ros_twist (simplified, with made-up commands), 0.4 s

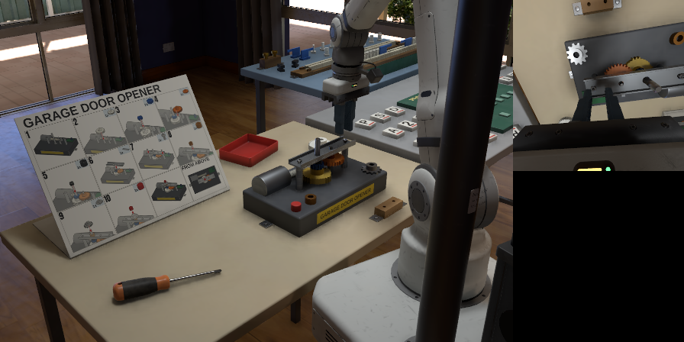R 496 -109 158, 0 1 -100, -20 98 1, 21. Base. Camera -491 636 645, 80 -41 -44, -47 -88 -3

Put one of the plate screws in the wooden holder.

twist: {linear: {x: 0.003, y: -0.018, z: -0.026}, angular: {x: 0.00, y: -0.01, z: 0.10}}
gripper: {position: 0.021}
cmd_vel: {linear: {x: 0.000, y: 0.000}, angular: {z: 0.000}}
